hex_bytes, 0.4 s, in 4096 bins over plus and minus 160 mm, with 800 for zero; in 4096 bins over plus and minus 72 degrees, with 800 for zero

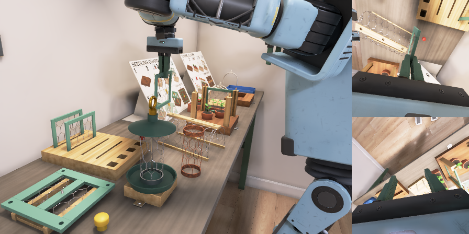R 449 103 1168, 0 100 1, -71 1 -70, 66. L -35 135 852, -1 100 0, -93 -1 36, 5. Base. Camera 1225, 1 32 95, 100 -4 0

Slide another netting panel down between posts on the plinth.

80080080080080080066044954772E7FB80580DFFF800800800
